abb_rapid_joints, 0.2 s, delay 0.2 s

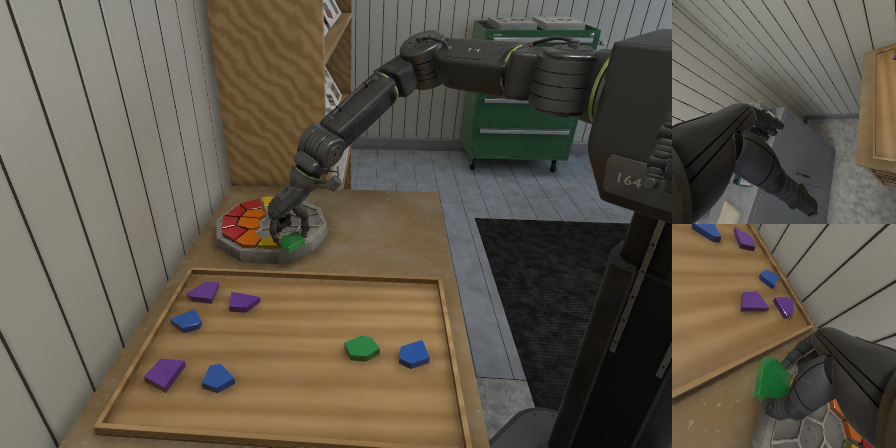R joints 92 99 -117 99 67 -37 33, 394 -562 74, -10 4 -99, 93 -34 -11, 27, tips 12 12 104, 13 65 105, 6 37 53, -9 35 47, -18 35 43. L joints 154 29 -113 120 106 -71 84, 409 43 439, 0 0 -100, -100 0 0, 81, tips 13 10 103, 18 -89 104, 3 -90 105, -11 -90 102, -24 -88 86. Torso joints 764. Base. Camera 838 131 586, -54 -67 -51, -77 64 -1
T_ROB_R: MoveAbsJ [91.5,99.3,-116.9,99.4,66.8,-36.8,33.3], vmax, fine, tool0;
T_ROB_R: g_MoveTo 26.8;
T_ROB_R: Set_thumb [12.1,11.5,104.4];
T_ROB_R: Set_index [12.6,64.6,105.3];
T_ROB_R: Set_middle [5.7,37.3,53.0];
T_ROB_R: Set_ring [-8.5,35.5,46.9];
T_ROB_R: Set_little [-18.3,34.9,42.8];
T_ROB_L: MoveAbsJ [154.3,29.2,-113.4,120.4,106.4,-70.5,83.7], vmax, fine, tool0;
T_ROB_L: g_MoveTo 80.6;
T_ROB_L: Set_thumb [12.6,10.4,103.3];
T_ROB_L: Set_index [17.7,-89.0,104.3];
T_ROB_L: Set_middle [3.3,-89.5,105.2];
T_ROB_L: Set_ring [-10.5,-90.1,102.1];
T_ROB_L: Set_little [-23.7,-87.9,85.7];
Set_torso [763.8];
Set_base [0.0,0.0,0.0];

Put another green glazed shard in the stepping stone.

T_ROB_R: MoveAbsJ [90.6,94.3,-115.8,95.3,54.0,-54.8,79.3], vmax, fine, tool0;
T_ROB_R: g_MoveTo 11.7;
T_ROB_R: Set_thumb [13.4,26.3,102.4];
T_ROB_R: Set_index [14.4,50.0,102.4];
T_ROB_R: Set_ring [-8.8,34.8,47.4];
T_ROB_R: Set_little [-18.0,34.9,42.7];
Set_base [0.0,-0.2,0.0];
